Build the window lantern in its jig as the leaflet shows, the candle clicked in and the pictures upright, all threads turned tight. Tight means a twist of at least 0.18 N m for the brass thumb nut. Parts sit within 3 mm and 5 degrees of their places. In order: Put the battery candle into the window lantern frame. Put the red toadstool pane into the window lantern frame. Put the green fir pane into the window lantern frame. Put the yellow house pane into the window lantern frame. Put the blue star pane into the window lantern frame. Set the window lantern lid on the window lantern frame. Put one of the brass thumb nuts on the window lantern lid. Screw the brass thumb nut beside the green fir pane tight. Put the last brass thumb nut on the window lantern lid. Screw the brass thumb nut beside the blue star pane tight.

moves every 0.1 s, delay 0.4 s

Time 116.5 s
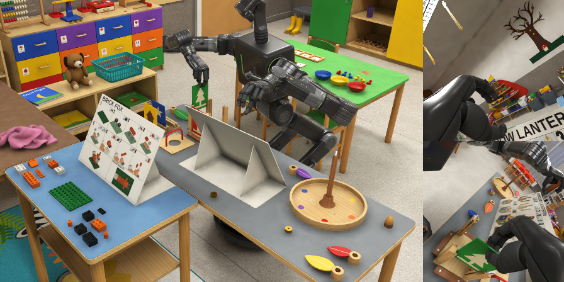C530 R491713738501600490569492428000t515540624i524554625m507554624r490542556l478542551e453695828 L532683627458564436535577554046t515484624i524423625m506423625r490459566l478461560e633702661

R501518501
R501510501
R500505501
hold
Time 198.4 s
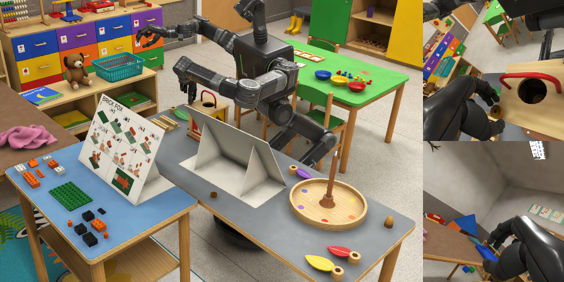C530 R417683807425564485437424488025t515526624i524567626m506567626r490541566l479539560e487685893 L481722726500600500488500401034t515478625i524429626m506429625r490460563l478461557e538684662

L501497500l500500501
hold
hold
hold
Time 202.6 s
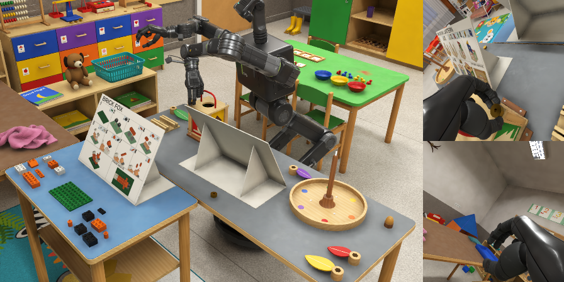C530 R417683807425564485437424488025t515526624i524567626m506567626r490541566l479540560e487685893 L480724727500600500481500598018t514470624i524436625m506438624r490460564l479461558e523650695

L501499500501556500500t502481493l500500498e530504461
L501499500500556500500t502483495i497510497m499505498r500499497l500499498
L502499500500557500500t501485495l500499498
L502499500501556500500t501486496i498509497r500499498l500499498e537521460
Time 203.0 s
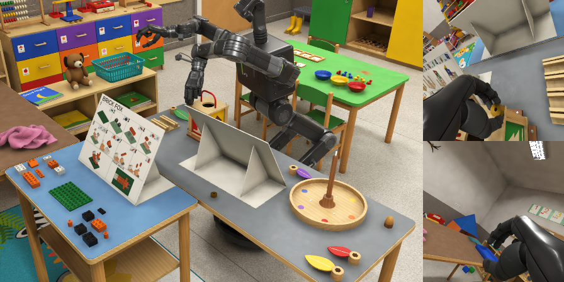C530 R417683807425564485437423488025t515526624i524567626m506567626r490541566l479540560e487685893 L480724726500600500545500589016t515469624i525436625m506439624r490460561l479460555e531650683

L502499500501552500500t501487496i499509497m500504498r500499498l500499498
L502499500501547501500m500504499
L502499500501543500500r500499499e519517482
L502499500501542500500t501486496i498511497m500505498r500499499
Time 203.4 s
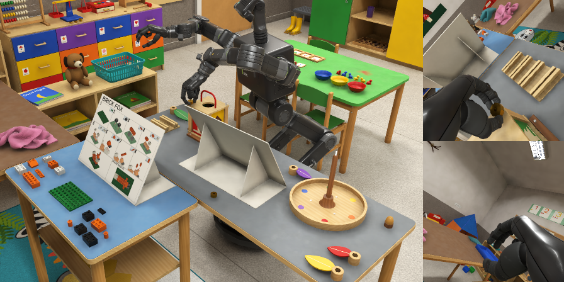C530 R417683807425564485437424488025t515526624i524567626m506567626r490541566l479540560e487685893 L480724726501600499596499528017t515469624i523436626m506439624r490459558l478459553e546656666

L502499500501541500500t501484495i498512496m500507497e502526490
L502500500501540500500r499499499e495543489
L502500500501541499500e486551494
L502499500500545499500
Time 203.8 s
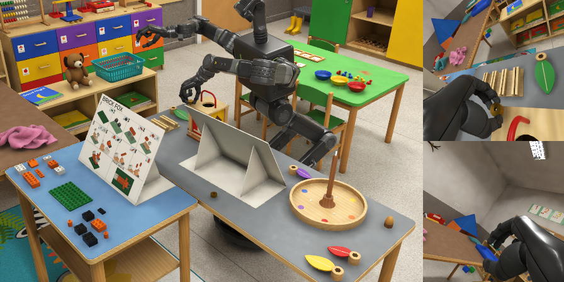C530 R417683807425564485437424488025t515526624i524567626m506567626r490541566l479540560e487684893 L480724726500600499592499461017t515469624i524435625m506438624r490458556l478458551e554663657

L503499500500549500500
L503499500500549500500t501490497i499507498m500504498
L502500500501541500500t501498500i500501500m500501500
L502500500500529500500t501501500i500499500m500499500
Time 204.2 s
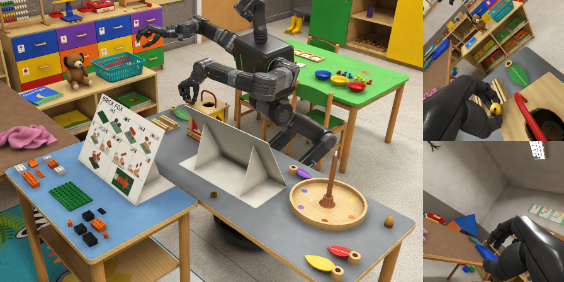C530 R417683807425564485437424488025t515526624i524567626m506567626r490541566l479540560e487685893 L480724726500600500555500417016t514469624i524436625m506439624r490457556l478458551e549680655

L503500500500514500500t501501500i500498500m500498500
Lt501501500i500497500m500498500
L502499499t501501500i500497500m500498500
Lt501501500m500498500
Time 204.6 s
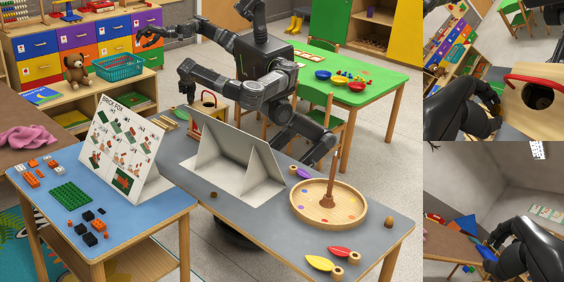C530 R417683807425565485437424488025t515526624i524567626m506567626r490541566l479540560e487685893 L480724726500600501495501400018t513470624i524436625m505438624r489457556l478458551e539687661

L501499499499496500500
L501499499499487500500e509493494
L501499499499474500500
L501499499500460501500m500501500
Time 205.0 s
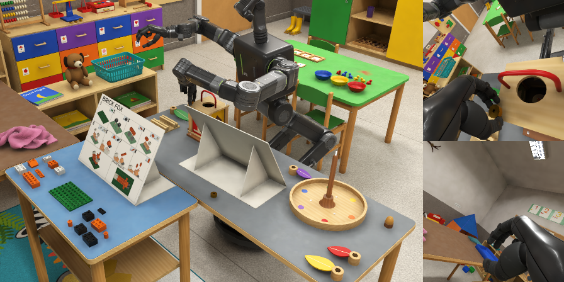C530 R417683807425564485437423488025t515526624i524567626m506567626r490541566l479540560e487685893 L480724727500600501488501401024t514472624i524432625m505435624r489457556l478458551e538687662

L501499499500451501500e531483484
L502499500500452501500t500501500r500500501e526472490
L501499500500456500500
L501499500501459500500e512473500
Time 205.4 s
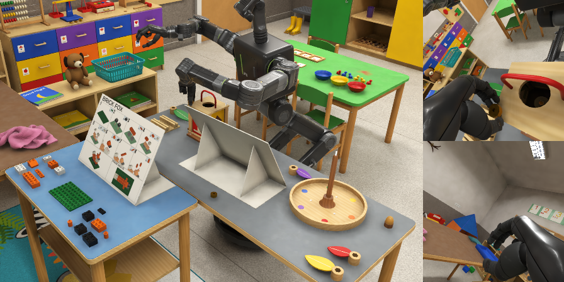C530 R417683807425564485437424488025t515526624i524567626m506567626r490541566l479540560e487685893 L480724726501600499514499401025t514473624i524432625m505434624r489457556l478458551e545684657

L501498500501459501500
L502498500500458501500m501500500r500501501l500501501e498470510
L501499500500457500500m500499500r500501502
L501499499500456500500l500500501e482477518
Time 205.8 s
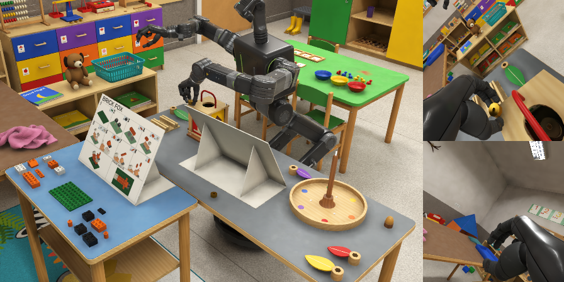C530 R417683807425564485437424488025t515526624i524567626m506567626r490541566l479540560e487685893 L480724726501600499573499431025t514473624i524432625m505434625r490457556l478458551e553673655

L501500500500452500500l501500501
L500499500500448500500l501500501
L500498500500446500500t500501500m501499500r500501503l500500502e462480539
L501499500500445500500t501501500r500501505l500500503
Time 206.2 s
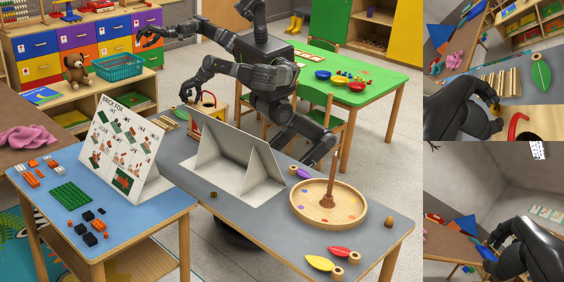C530 R417683807425564485437423488025t515526624i524567626m506567626r490541566l479540560e487685893 L480724726500600500599500486026t514473624i524432625m506433625r490458558l478459552e550662660

L502499500500445500500l501502505
L502499500500444500500t501499500i500501500m500500501r500501505l501502505e467496541
L502499500500444499500t500496500i500504500m500503501
L502500500500446499500t500501500i500504500m500504500e479492538
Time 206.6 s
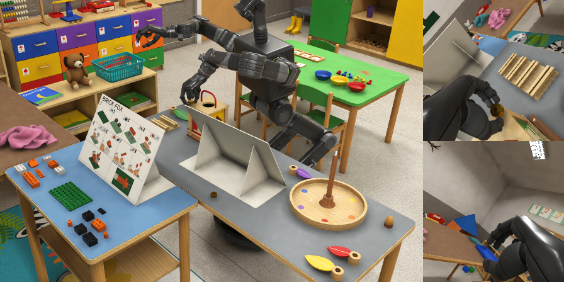C530 R417683807425564485437424488025t515526624i524567626m506567626r490541566l479540560e487685893 L480724726500600500583500556026t514474624i524432625m506433624r490459560l478459554e535655674

L502500500500454499500t500501500i500504500m500505500e488484536
L501498500500467500500t501495499i499500500m500501499e494486527
L501499500500489500500t502486497i499504499m500504498r500499498l501500498
L501499499500513500500t502478494i499508497m500507496r500500497
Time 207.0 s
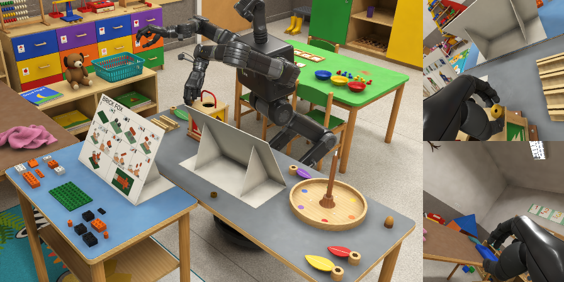C530 R417683807425564485437424488025t515526624i524567626m506567626r490541566l479540560e487685893 L480724726500600500517500599025t514474624i524434625m506434625r490460566l478461559e524653690

L501499499501534500500t503478493i499509497m500508497l501500497
L502499498501548500500t502479493i499510497r500500497
L501499499500554500500m499507498r500500497l501500497
L501499499500556500500r500500497
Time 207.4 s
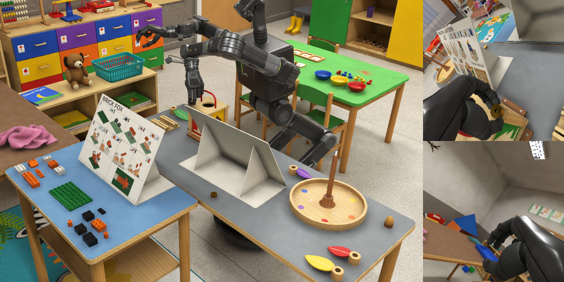C530 R417683807425564485437424488025t515526624i524567626m506567626r490541566l479540560e487685893 L480724727500600499483501599019t515471624i523437625m506438624r490460565l479461558e524649696

L501499499500556500500r500500497l500500498
L501499500500556500500r500499497l500500498e534512456
L502499500501557500500
L502499500501556500500t501481494m500506498r500499498l500499498e538521459
